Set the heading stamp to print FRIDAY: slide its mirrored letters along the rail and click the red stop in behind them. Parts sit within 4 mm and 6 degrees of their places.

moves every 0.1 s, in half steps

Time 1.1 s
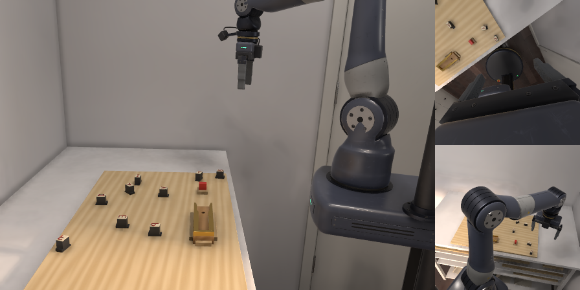C517 R523540543501600499525501597110e584455491

hold
B501505500
B504517500
B508533500
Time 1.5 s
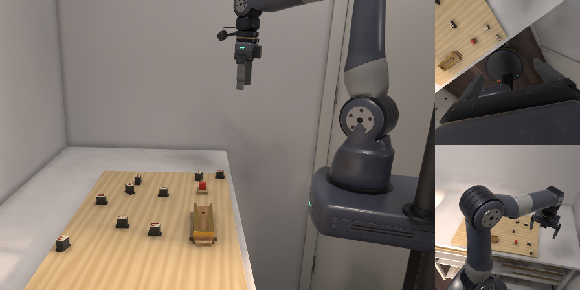C517 R521540539500600499525501597110e583455488

B510544501
B511548501
B510544500
B508533500
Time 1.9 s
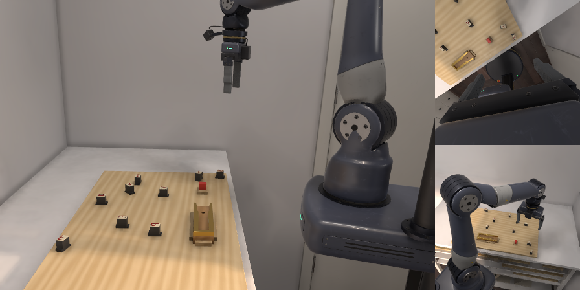C517 R511540520501600499524500597110e574455470

R503500505 B504517500
hold
hold
hold
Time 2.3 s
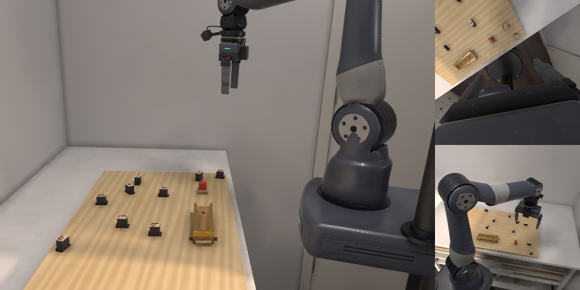C517 R511540519501600499525501597110e572455467

hold
R491512502500500500460
R480528508500502500460
R467548513500504500460
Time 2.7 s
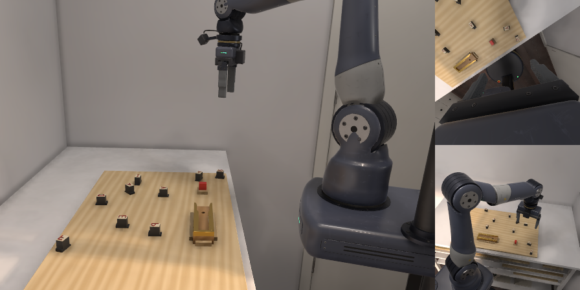C517 R507544520501600499525501597092e569456468

R454566517502504502460
R447586520502504502460
R447598520502504500460
R452606517500504500468
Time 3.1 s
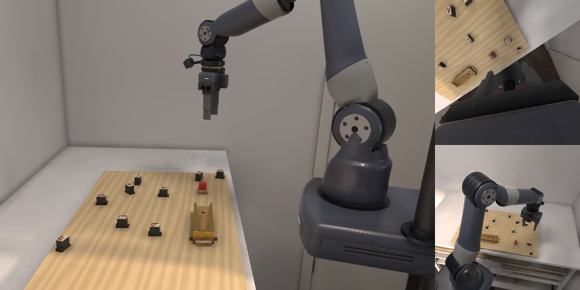C517 R496563524501600500528500596056e556460477

R458606514500504502500
R471600510502504502500
R480590506502504502500
R491570504500504500500
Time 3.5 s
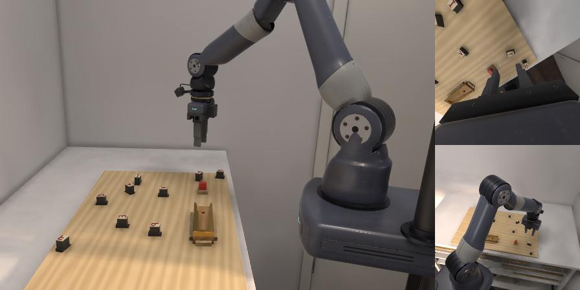C517 R491584526500600500531500595038e543469486

R498544502
R500520500
hold
hold
hold
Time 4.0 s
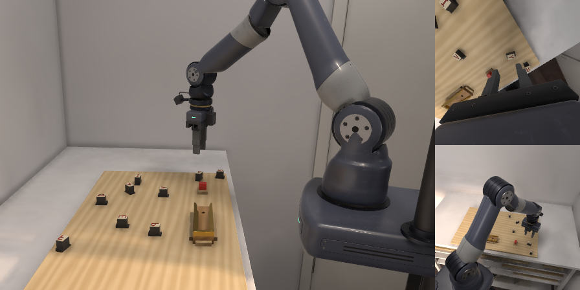C517 R490588526500600500532500595038e540471489

hold
hold
R504498501
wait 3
R503516505
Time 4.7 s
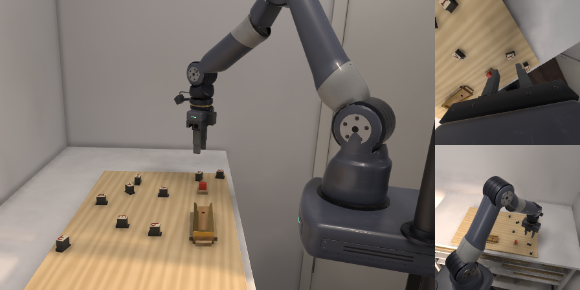C517 R491588526500600500532500595038e540471489

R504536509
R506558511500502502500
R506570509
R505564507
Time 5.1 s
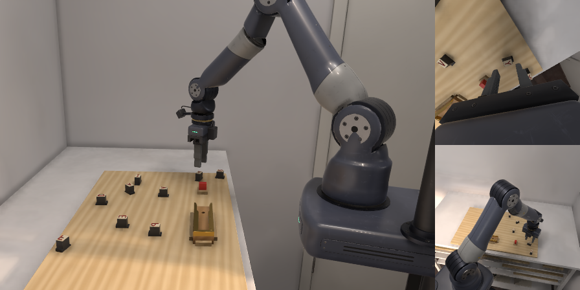C517 R492601528500600500533500594038e536477494

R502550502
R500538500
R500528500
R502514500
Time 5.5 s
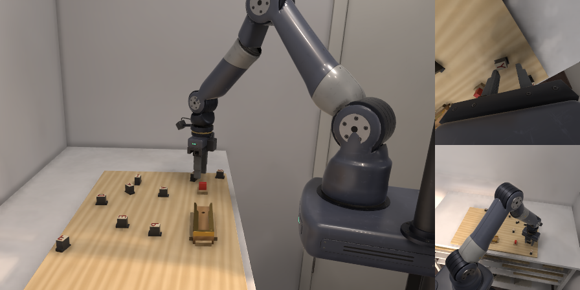C517 R492609529500600500533500594038e532482497

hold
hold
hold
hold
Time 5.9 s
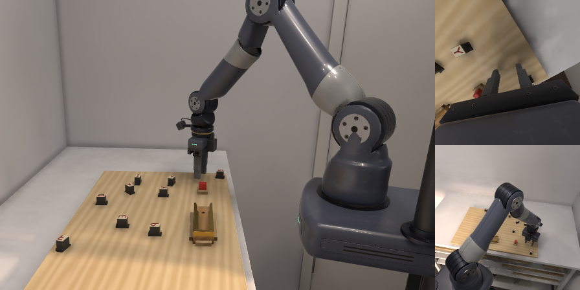C517 R492609529500600500533500594038e532482497

R500480498
R495462495
R475450485500496500500
R451452471500492500500
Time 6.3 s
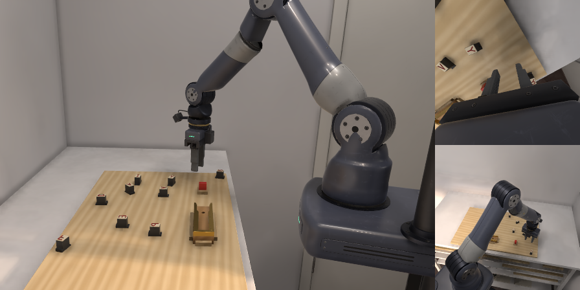C517 R488601527500600500531500595038e533479494

R427470456500490500500
R418496450500490500500
R435514460500492500500
R460520477500494500500
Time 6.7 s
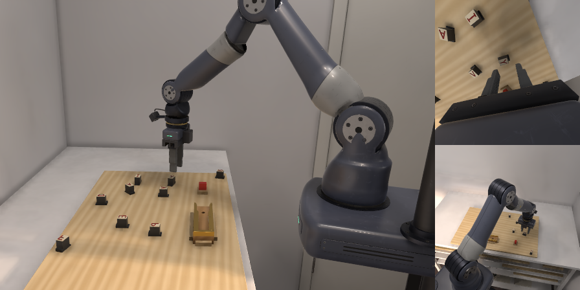C517 R473601518500600500525500597038e526481489

R484514490
hold
hold
R502512500
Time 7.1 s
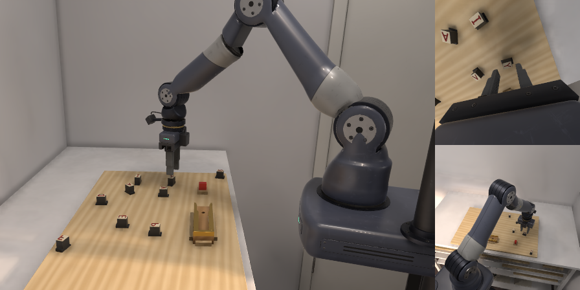C517 R471602517500600500524500597038e524483488

R502526500500502500500
R502532500
R500528500
R500516500
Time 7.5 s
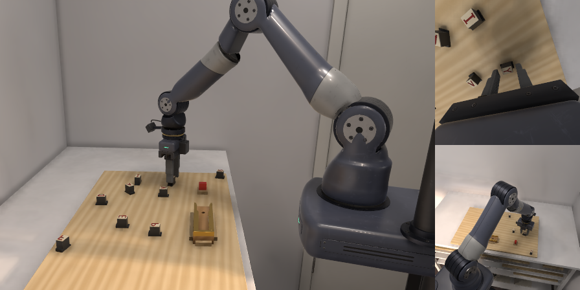C517 R471609517500600500525500597038e522487490

hold
hold
hold
R502498500500500502462
hold
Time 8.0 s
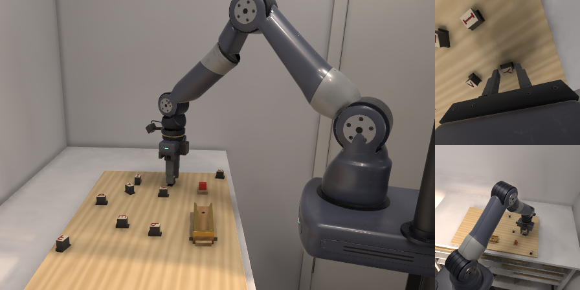C517 R471609518500600500525500597032e521487490

hold
R502500498
hold
hold
R502488498500498500500
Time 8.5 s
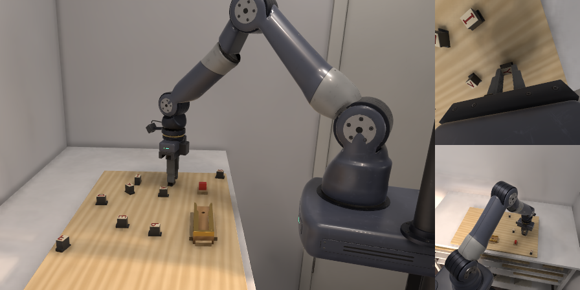C517 R471609518499600500525500597021e522487490

R505470497500492500500
R511454484500470500500
R521448468500440498500
R533456450500418498500
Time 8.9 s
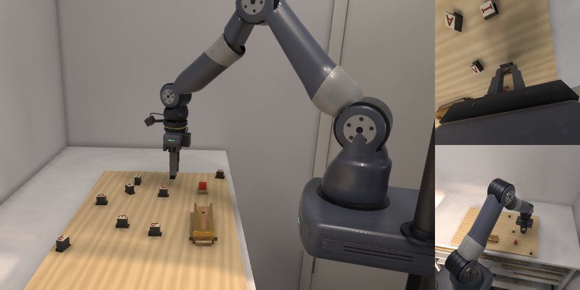C517 R473601514500600500501500600021e526481486

R542470437500408500500
R543484429500404500500
R546494428500402500500
R546500426500402500500
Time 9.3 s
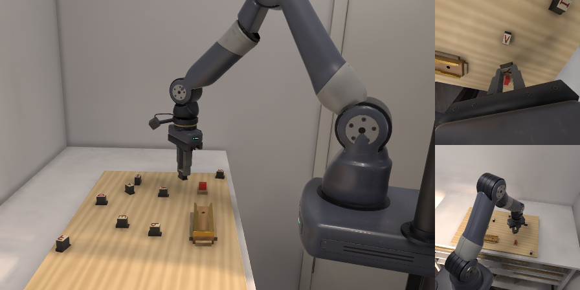C517 R482597500500600500436500577021e532472478

R546500426500402500500
R545502430500406498500
R545506432500408498500
R536514442500428500500
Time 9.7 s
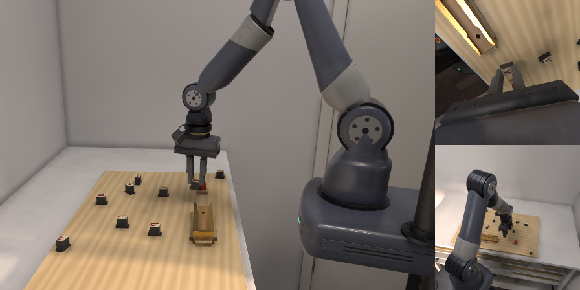C517 R492598484500600500401500516021e537468470

R527520459500458500500
R515520477500482500500
hold
R502502498
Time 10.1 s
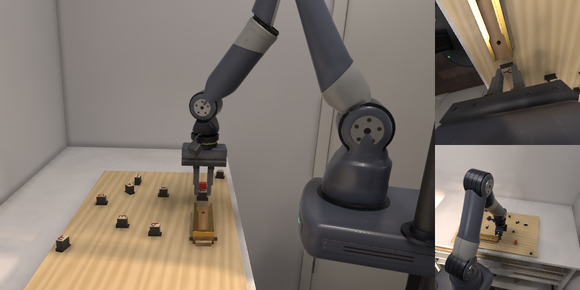C517 R495601478500600500400500496021e536468468

hold
hold
R504506489
R505512476
R505514476
